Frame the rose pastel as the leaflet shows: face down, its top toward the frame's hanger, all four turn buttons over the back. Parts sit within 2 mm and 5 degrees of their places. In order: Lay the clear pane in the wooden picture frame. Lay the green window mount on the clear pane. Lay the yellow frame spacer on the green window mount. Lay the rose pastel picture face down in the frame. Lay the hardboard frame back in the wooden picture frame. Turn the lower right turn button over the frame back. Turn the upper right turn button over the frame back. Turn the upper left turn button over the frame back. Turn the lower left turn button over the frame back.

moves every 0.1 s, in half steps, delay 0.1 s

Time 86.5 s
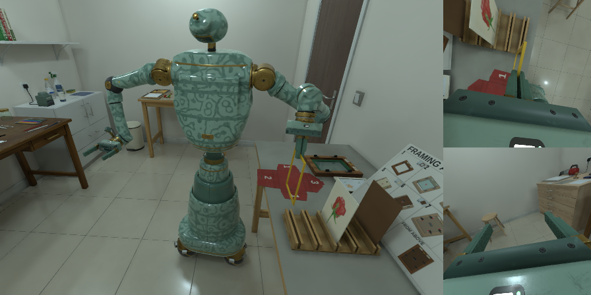C526 R348624470468506405405501532110e360550536 L577588412492594466400494508004e618569481

L584504579500506488500e479532606
L588504579500506488500e469534605
L590504578502504487500e462532595
L590504578501504486500e458526588
L590506578499504487500e458514588
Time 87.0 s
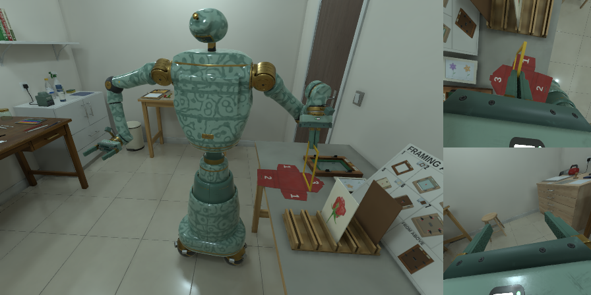C526 R348624470468506405405501532110e360550536 L599589434500594465401504513004e612579508

L590506578499504487500e456510580
L590504578500504488500e457506570
L590504578500506488500e456508557
L590504578498506488500e459506549
L591504580498504488500e462510535
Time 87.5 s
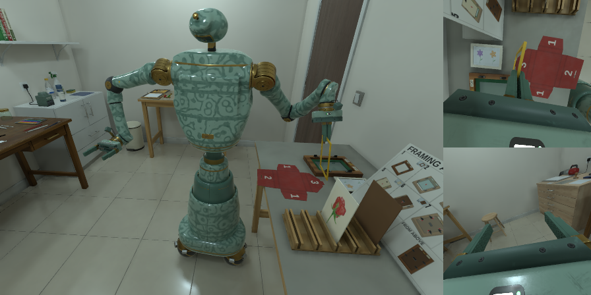C526 R348624470468506405405501532110e360550536 L622590455508593464403515518004e599582528

L591504580499504487500
L590504578499504487500e477506515
L590504578499504489500e486504508
L586504575499504489500e493510495
L577504567499504489500e499506494
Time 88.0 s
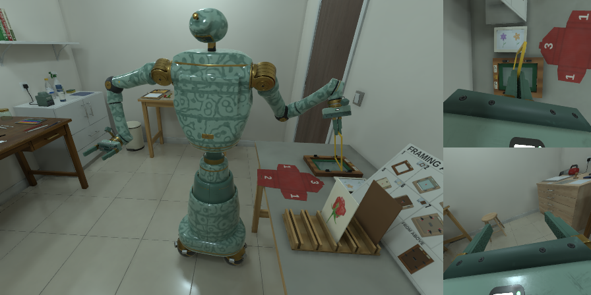C526 R348624470468506405405501532110e360550536 L645591476515591461406525522004e592584534

L560502553500502491500e502496503
L539500537501500493500e503494505
L521500520500500496500
hold
hold
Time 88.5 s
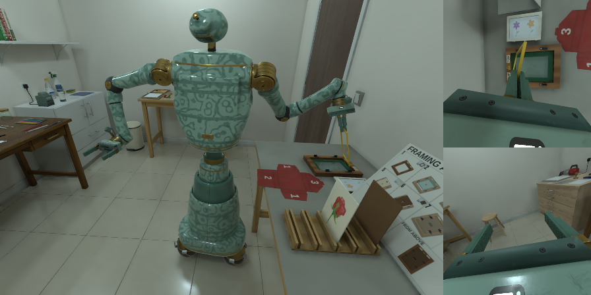C526 R348624470468506405405501532110e360550536 L657592486520590460408531523004e593584533

hold
L497508499
L497518495
L497524495501500502500
L498526497
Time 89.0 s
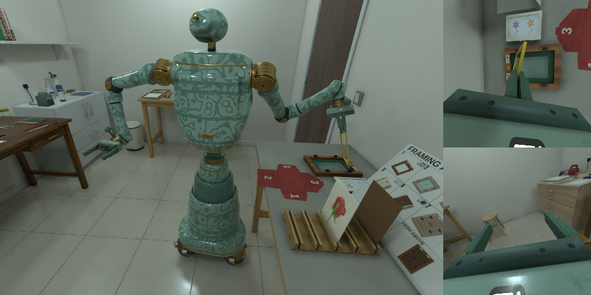C526 R348624470468506405405501532110e360550536 L656595486519590461408530523004e591586532

L501524497
L503520496500496500500
L506514494500488500500e493518479
L511508491500480500500
L515504489502474499500
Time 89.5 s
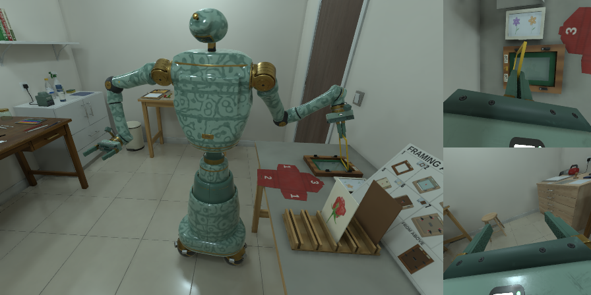C526 R348624470468506405405501532110e360550536 L657600484521590462406530518004e590590528

L516502488502474499500
L514502492499480498500
L510502494499488498500
L507500496500494500500
L504500500501498502536
